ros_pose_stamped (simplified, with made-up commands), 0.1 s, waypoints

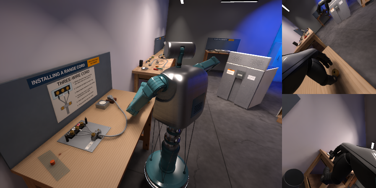R 376 -498 132, 65 2 -76, 76 -16 64, 18, tips 17 23 106, 17 70 108, 6 44 75. L 369 -47 41, 0 0 -100, -42 91 0, 36, tips 15 -21 124, 24 -72 126, 6 -72 125. Base. Camera -474 868 723, 65 -61 -45, -67 -74 4
right_pose: {position: {x: 0.3759, y: -0.4985, z: 0.1316}, orientation: {x: 0.712, y: 0.612, z: 0.266, w: 0.217}}
right_gripper: {position: 0.0185}
right_thumb: {thumb_x: 0.0167, thumb_y: 0.0234, thumb_z: 0.1062}
right_index: {index_x: 0.0168, index_y: 0.0700, index_z: 0.1078}
right_middle: {middle_x: 0.0064, middle_y: 0.0436, middle_z: 0.0745}
left_pose: {position: {x: 0.3693, y: -0.0472, z: 0.0411}, orientation: {x: -0.215, y: 0.977, z: -0.002, w: 0.001}}
left_gripper: {position: 0.0359}
left_thumb: {thumb_x: 0.0147, thumb_y: -0.0213, thumb_z: 0.1245}
left_index: {index_x: 0.0238, index_y: -0.0721, index_z: 0.1256}
left_middle: {middle_x: 0.0065, middle_y: -0.0723, middle_z: 0.1252}
base: {forward: 0.0000, left: 0.0000, turn_left: 0.000}

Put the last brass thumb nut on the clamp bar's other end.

right_pose: {position: {x: 0.3756, y: -0.4979, z: 0.1320}, orientation: {x: 0.710, y: 0.615, z: 0.264, w: 0.218}}
right_thumb: {thumb_x: 0.0167, thumb_y: 0.0235, thumb_z: 0.1061}
right_index: {index_x: 0.0167, index_y: 0.0699, index_z: 0.1078}
right_middle: {middle_x: 0.0064, middle_y: 0.0437, middle_z: 0.0746}
left_pose: {position: {x: 0.3687, y: -0.0464, z: 0.0261}, orientation: {x: -0.215, y: 0.977, z: -0.002, w: 0.001}}
left_gripper: {position: 0.0368}
left_thumb: {thumb_x: 0.0149, thumb_y: -0.0214, thumb_z: 0.1245}
left_index: {index_x: 0.0238, index_y: -0.0727, index_z: 0.1256}
left_middle: {middle_x: 0.0065, middle_y: -0.0728, middle_z: 0.1252}
base: {forward: 0.0000, left: 0.0001, turn_left: 0.000}
